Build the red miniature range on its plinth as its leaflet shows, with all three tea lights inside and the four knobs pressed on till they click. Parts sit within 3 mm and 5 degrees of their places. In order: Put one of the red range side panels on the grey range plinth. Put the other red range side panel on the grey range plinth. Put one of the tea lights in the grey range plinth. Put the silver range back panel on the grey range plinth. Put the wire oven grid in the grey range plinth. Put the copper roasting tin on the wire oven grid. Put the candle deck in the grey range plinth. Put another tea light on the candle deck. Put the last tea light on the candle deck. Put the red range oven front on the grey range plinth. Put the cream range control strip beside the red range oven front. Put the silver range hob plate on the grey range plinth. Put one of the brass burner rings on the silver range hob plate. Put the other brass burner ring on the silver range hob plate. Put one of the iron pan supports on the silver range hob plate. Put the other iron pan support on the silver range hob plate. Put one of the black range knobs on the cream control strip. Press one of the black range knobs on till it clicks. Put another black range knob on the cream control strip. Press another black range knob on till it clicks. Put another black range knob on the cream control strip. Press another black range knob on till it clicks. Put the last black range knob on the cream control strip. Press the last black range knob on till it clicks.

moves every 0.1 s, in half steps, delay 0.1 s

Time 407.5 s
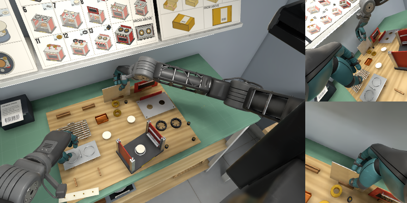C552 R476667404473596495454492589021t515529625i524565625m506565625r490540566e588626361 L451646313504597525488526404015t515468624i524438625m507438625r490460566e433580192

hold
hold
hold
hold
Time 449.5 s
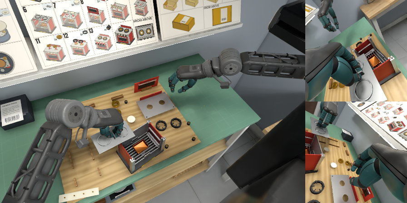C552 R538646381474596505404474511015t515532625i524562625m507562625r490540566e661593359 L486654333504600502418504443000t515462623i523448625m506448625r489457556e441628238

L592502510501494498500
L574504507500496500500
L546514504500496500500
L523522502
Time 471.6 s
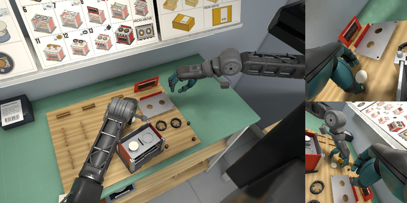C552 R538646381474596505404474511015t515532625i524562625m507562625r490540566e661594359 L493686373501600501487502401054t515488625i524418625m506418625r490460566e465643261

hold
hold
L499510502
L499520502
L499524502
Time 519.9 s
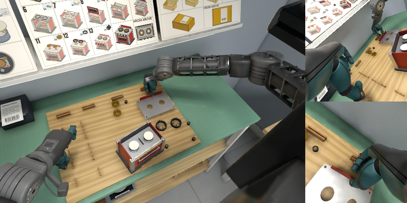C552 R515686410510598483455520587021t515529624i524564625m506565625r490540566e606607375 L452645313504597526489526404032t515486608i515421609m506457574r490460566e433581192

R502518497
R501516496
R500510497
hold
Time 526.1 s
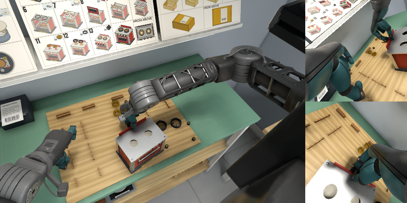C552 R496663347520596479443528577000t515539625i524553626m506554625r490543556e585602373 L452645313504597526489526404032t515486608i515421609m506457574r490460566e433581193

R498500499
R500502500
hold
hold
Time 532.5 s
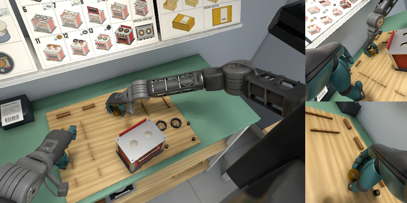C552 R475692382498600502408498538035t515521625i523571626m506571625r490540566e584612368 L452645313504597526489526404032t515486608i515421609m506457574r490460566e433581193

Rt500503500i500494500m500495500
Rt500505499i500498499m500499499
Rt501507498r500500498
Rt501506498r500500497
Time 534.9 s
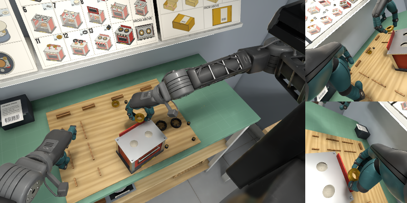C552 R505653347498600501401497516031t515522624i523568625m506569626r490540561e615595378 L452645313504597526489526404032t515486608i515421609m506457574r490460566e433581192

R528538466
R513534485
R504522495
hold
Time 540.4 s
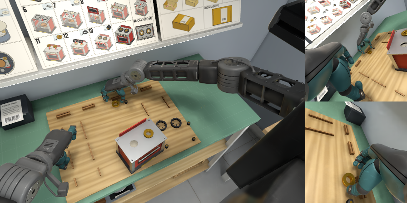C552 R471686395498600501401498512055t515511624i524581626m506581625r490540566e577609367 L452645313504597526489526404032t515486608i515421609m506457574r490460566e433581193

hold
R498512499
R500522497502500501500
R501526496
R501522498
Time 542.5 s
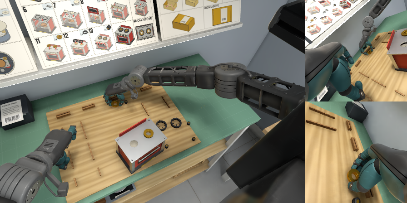C552 R471692395498600501401497512032t515520625i524566626m506567626r490540566e575613364 L452645313504597526489526404032t515486608i515421609m506457574r490460566e433581193

Rr500500497
Rt500507499i499496499m500497499
Rt501506499r500500497
hold
hold
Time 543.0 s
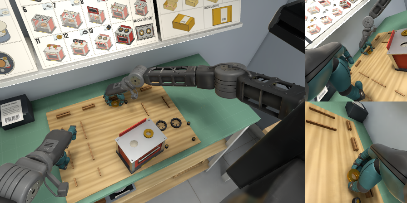C552 R471692395498600501401498512031t515521624i524566626m506567625r490541562e575613364 L452645313504597526489526404032t515486608i515421609m506457574r490460566e433581193

R500482500
R498464499
R502454494e520470524
R507454480
R517448456
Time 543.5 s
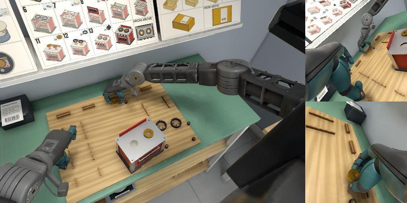C552 R472686394498600502401497512031t515521624i524566626m506567625r490540561e579608369 L452645313504597526489526404032t515486608i515421609m506457574r490460566e433581193

R526444434
R533440420498498499500
R535438414
R535436412e545468520
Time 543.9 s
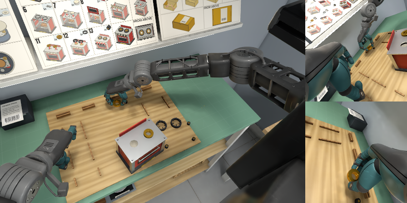C552 R477674381498600502401497512031t515521624i524566626m506567625r490540561e591601375 L452645313504597526489526404032t515486608i515421609m506457574r490460566e433581192

R535434412e540468517
R534436413e531472512
R534436413
R534440409
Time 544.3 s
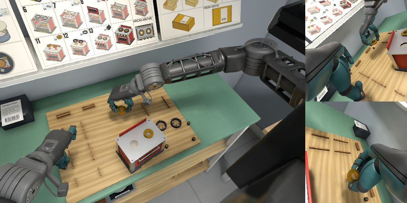C552 R485661363497600502401497512031t515521624i524566626m506567625r490540561e598595378 L452645313504597526489526404032t515486608i515421609m506457574r490460566e433581192

R537450406
R538474401
R539496402e501508498
R535516412e495516496
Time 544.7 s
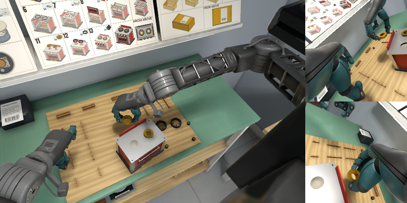C552 R492653343497600502401497512031t515521624i524566626m506567625r490540561e600595378 L452645313504597526489526404032t515486608i515421609m506457574r490460566e433581192

R529528430e493526492
R517536456e495526494
R509534477
R502522494
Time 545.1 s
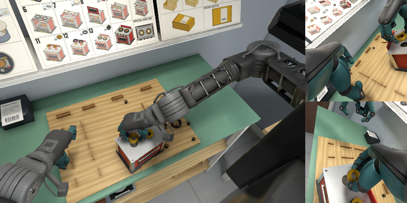C552 R497659331497600502401497512031t515521624i524566626m506567625r490540561e599600377 L452645313504597526489526404032t515486608i515421609m506457574r490460566e433581192

hold
hold
hold
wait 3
R499506502
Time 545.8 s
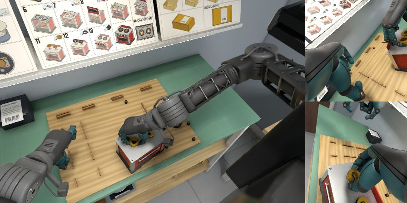C552 R497661330498600501401497512031t515521624i524566626m506567625r490540561e599600376 L452645313504597526489526404032t515486608i515421609m506457574r490460566e433581192

R500512503499500502500
R500516503
R500514503
R498510499
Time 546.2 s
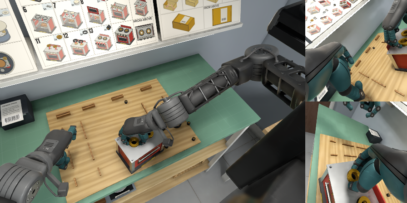C552 R497663331497600501401497512031t515521624i524566626m506567625r490540561e600602376 L452645313504597526489526404032t515486608i515421609m506457574r490460566e433581192

hold
hold
hold
Rt500503500i500498500m500499500
Rt501500500i500499500m500499500
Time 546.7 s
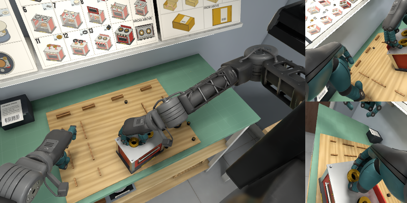C552 R497663331497600501401497512032t515520624i524566626m506567625r490540561e600602376 L452645313504597526489526404032t515486608i515421609m506457574r490460566e433581192

Rt500498500i500502500m500502500
Rt500496500i500504500m500504500
Rt500491500i500514499m500512500r500500501
Rt500490500i500512499m500510500r500500503
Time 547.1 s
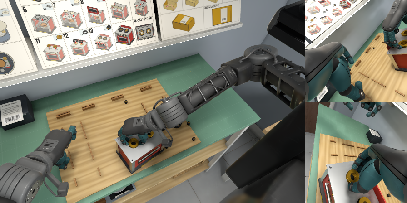C552 R497663331497600501401497512040t515518624i524572626m506573625r490540562e599602376 L452645313504597526489526404032t515486608i515421609m506457574r490460566e433581192

Rt501490500i500507500m500506500r500500503
Rt501492500i500501500r500500503
hold
hold
hold
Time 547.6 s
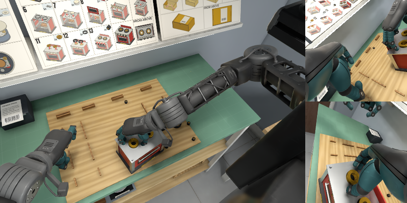C552 R497663331497600501401497512054t515509624i524579625m506579625r490540566e599602376 L452645313504597526489526404032t515486608i515421609m506457574r490460566e433581192

Rt500498500
hold
R503496500t500499501
R503478500
R509462509502506501500t500492500i500510500m500510500
R520456524502512501500t500496500
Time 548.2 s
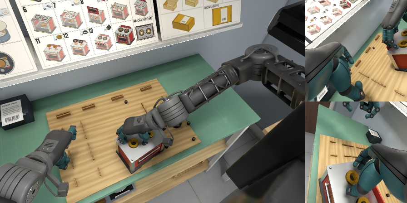C552 R498659331497600501401497513060t515506625i524582626m506581626r490540566e600600377 L452645313504597526489526404032t515486608i515421609m506457574r490460566e433581192

R536468546500522500500
R550484564498530499500t500501500e567486507
R560498574500534500500e573488501
R561502576500536500500e576490498
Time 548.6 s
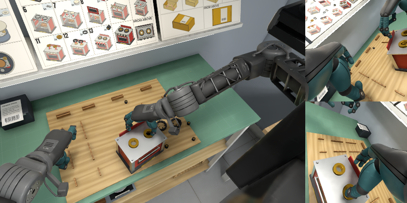C552 R507655343497600502405496532069t515504625i524589625m506588625r490540566e612597378 L452645313504597526489526404032t515486608i515421609m506457574r490460566e433581192

R557510574500536500500e566496494
R554520569500536500500
R548536560501536498500
R541550552501538498500
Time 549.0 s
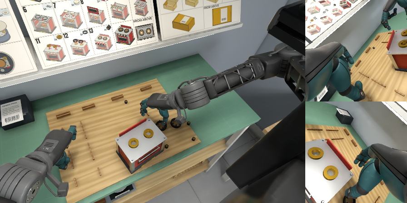C552 R518659357497600502416496555069t515505625i524589625m506588625r490540566e625598376 L452645313504597526489526404032t515486608i515421609m506457574r490460566e433581192

R534564545500538500500
R531578540500538500500
R528584533501534498500e498534489 L500500500
R523584527501532498500e493534490
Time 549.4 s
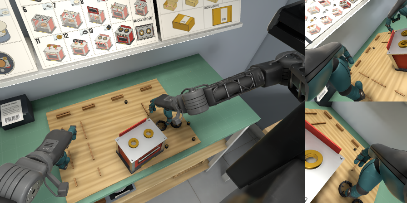C552 R525674365498600503434497575069t515505625i524589625m506588625r490540566e627605373 L452645313504597526489526404032t515486608i515421609m506457574r490460566e433581192

R516572522500526500500e491532489
R509558511500516500500e491526491
R504536505
R502516501
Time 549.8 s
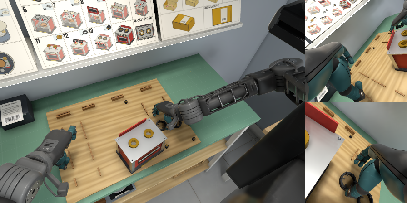C552 R527686369498600503444496583069t515505625i524589625m506588625r490540566e626610372 L452645313504597526489526404032t515486608i515421609m506457574r490460566e433581193

R500504500
hold
hold
hold
R500510500
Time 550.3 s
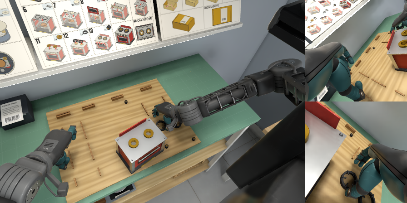C552 R527686369498600503443496582069t515505625i524589625m506588625r490540566e626610371 L452645313504597526489526404032t515486608i515421609m506457574r490460566e433581193

R500522500498500499500
R500526500
R500520500
R502518501
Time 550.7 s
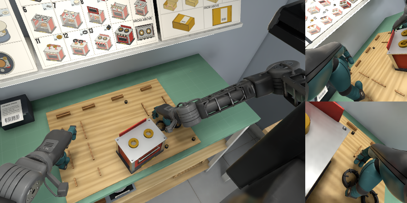C552 R527691369499600502443497582069t515505625i524589625m506588625r490540566e625612371 L452645313504597526489526404032t515486608i515421609m506457574r490460566e433581192

R500516500
R500510500
hold
Rt500504500i500495500m500495500
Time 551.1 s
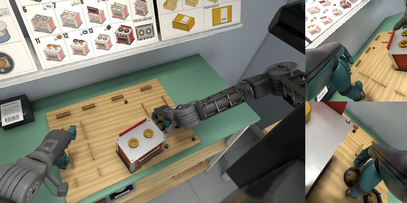C552 R527693369499600502443497582069t515504625i524589625m506588625r490540566e625613370 L452645313504597526489526404032t515486608i515421609m506457574r490460566e433581192

hold
Rt500504500i500495500m500495500
Rt500505500i500495500m500495500
Ri500495500m500495500
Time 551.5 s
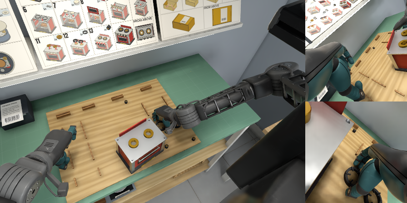C552 R527693368499600502443498582062t515506624i524583625m506583625r490540566e625613370 L452645313504597526489526404032t515486608i515421609m506457574r490460566e433581192

Rt500505500i500495500m500495500
Rt500505500i500495500m500495500
Rt500505500i500495500m500495500
Rt500505500i500495500m500495500
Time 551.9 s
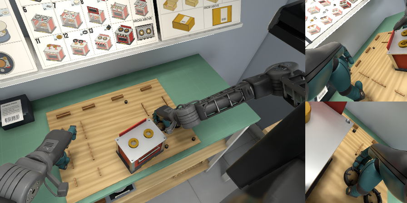C552 R527693368499600502443498582051t515509624i524576625m506575625r490540566e625613370 L452645313504597526489526404032t515486608i515421609m506457574r490460566e433581193

Rt500506500i500495500m500495500
Ri500495500m500494500
Rt500501500i500498500m500500499
Rt500506500m500498499r500500499
Rr500500498
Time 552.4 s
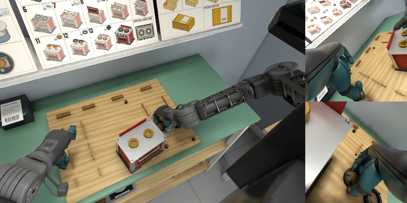C552 R527693369499600502443497582048t515510624i524572626m506572625r490540565e625613370 L452645313504597526489526404032t515486608i515421609m506457574r490460566e433581193

Rt500507500i499498500r500500497
Rm500497500r500500497
Ri500497499
hold
Rm500497499r500501499
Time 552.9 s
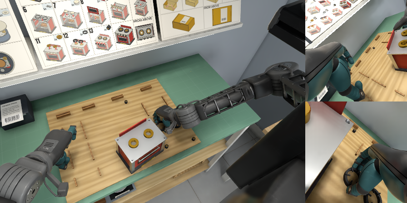C552 R527693369499600502443498582047t515510625i524571625m506572626r490541562e625613370 L452645313504597526489526404032t515486608i515421609m506457574r490460566e433581192

R500500500
R500484500
R500466500
R498452499502496501500
R494444495500490500500e507472510
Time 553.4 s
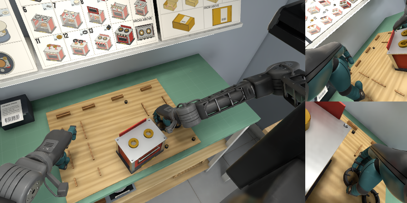C552 R527688369499600503443497582046t515510625i524571625m506572626r490541561e626611371 L452645313504597526489526404032t515486608i515421609m506457574r490460566e433581192

R486428485500480500500e507462515
R479410477500472500500e507454518
R477398471500464500500e505450516
R475396467500460500500e499448514
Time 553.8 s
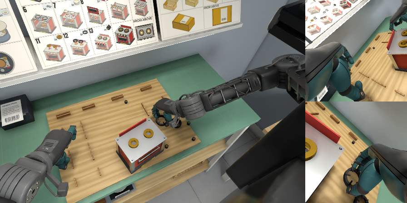C552 R524673365498600503431497573046t515510625i524571625m506572626r490541561e627602374 L452645313504597526489526404032t515486608i515421609m506457574r490460566e433581192

R467406461500460500500
R458424449498460499500
R447450434498460499500
R441472425499460502500
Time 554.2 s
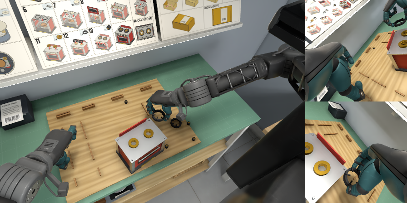C552 R517655356498600502413498550046t515510625i524571625m506572626r490541561e622596377 L452645313504597526489526404032t515486608i515421609m506457574r490460566e433581192

R432494416499460502500e422502508
R432506413500460500500e413506504
R436510418500464500500e412506498
R446514431500470500500
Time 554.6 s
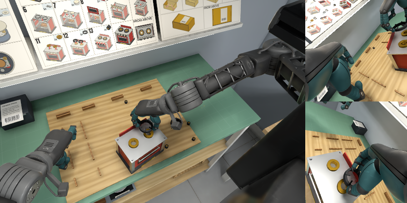C552 R503654339498600502403498524046t515510625i524571625m506572626r490541561e605597378 L452645313504597526489526404032t515486608i515421609m506457574r490460566e433581193

R466522455500482500500
R482526477499490502500
R496520492
hold
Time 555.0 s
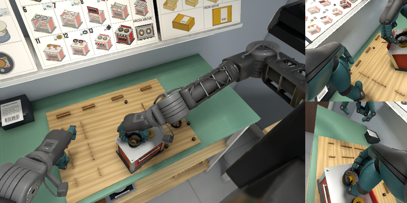C552 R497658331498600501401497512046t515510625i524571625m506572626r490541561e599600377 L452645313504597526489526404032t515486608i515421609m506457574r490460566e433581193

hold
hold
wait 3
R497506500501502498500
R494512501504502495500
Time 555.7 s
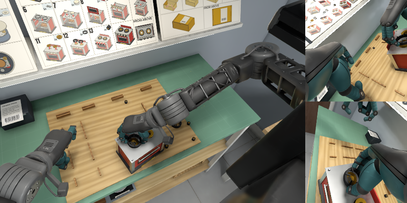C552 R497659331497600501401497512046t515510625i524571625m506572626r490541561e599600376 L452645313504597526489526404032t515486608i515421609m506457574r490460566e433581192

R493516500
R497514500503500500500
R503514500
R503510500
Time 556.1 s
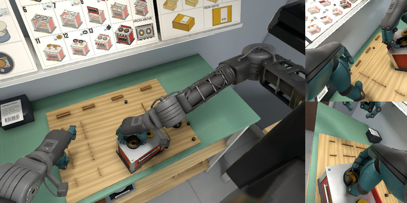C552 R496662331499600503401499512046t515510625i524571625m506572626r490541561e597601376 L452645313504597526489526404032t515486608i515421609m506457574r490460566e433581192

hold
hold
hold
R500500500t501503500i500499500m500499500
Rt500501500i500499500m500499500
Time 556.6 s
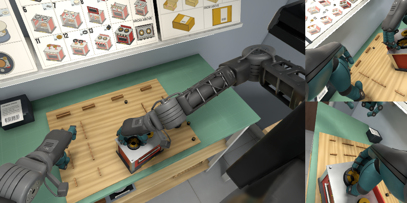C552 R496663331499600503401498512047t515510625i524571625m506572626r490541561e597602376 L452645313504597526489526404032t515486608i515421609m506457574r490460566e433581192

Rt500498500i500502500m500502500
Rt500496500i500504500m500504500
Rt500491500i500515500m500515500r500500501
Rt500494500i500512500m500512500r500499503
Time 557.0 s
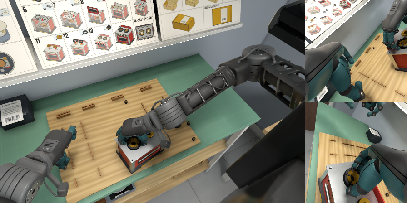C552 R496663331499600503401498512058t515505625i524578626m507579626r490541561e597602376 L452645313504597526489526404032t515486608i515421609m506457574r490460566e433581192

Rt500501500r500499504
Rt500505500i499502500
Rr500500502
hold
hold
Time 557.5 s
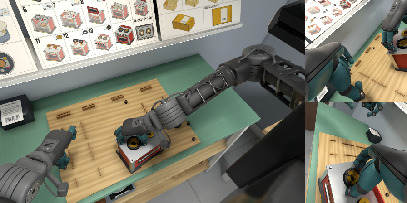C552 R496663331499600503401498512064t515507625i523586626m507586626r490540566e597602376 L452645313504597526489526404032t515486608i515421609m506457574r490460566e433581192

hold
R500482500
R503464502t500498500i500503500m500503500
R519454519500502500500
R538462536500504500500e551466515
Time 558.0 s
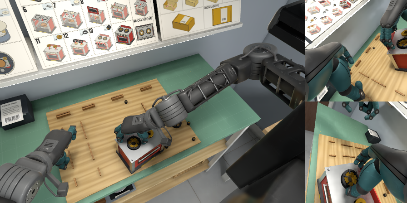C552 R498657332499600503401498513067t515506625i524588626m507588626r490540566e599599377 L452645313504597526489526404032t515486608i515421609m506457574r490460566e433581193

R562476555498506499500
R574492564498506499500
R581506572499508502500
R581516572499508502500
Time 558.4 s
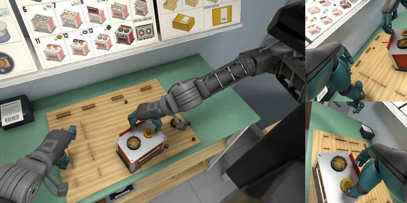C552 R512655344498600503402498517069t515505625i524589626m507589626r490540566e619594378 L452645313504597526489526404032t515486608i515421609m506457574r490460566e433581192

R578530569500508500500e600486481
R574542564498508499500
R570556561500508500500
R565566557500508500500
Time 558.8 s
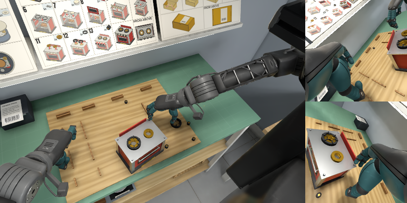C552 R527663358498600502403498523069t515505625i524589626m507589626r490540566e638593373 L452645313504597526489526404032t515486608i515421609m506457574r490460566e433581193

R562572555499508502500
R560572554499508502500
R559572551500508500500
R553566546500508500500
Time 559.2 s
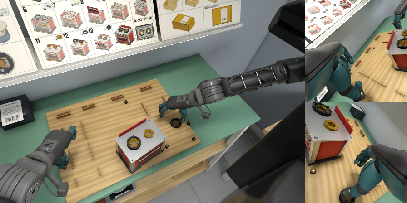C552 R540677369498600502404497528069t515505625i524589626m507589626r490540566e648595368 L452645313504597526489526404032t515486608i515421609m506457574r490460566e433581193

R534556532
R518544516
R505526504
hold
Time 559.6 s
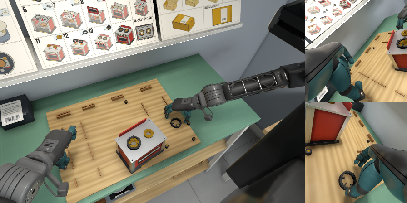C552 R545687373498600501405497530069t515505625i524589626m507589626r490540566e650597366 L452645313504597526489526404032t515486608i515421609m506457574r490460566e433581193

hold
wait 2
R498510499e492502504
R498520496e488504506
R498524496e489508505
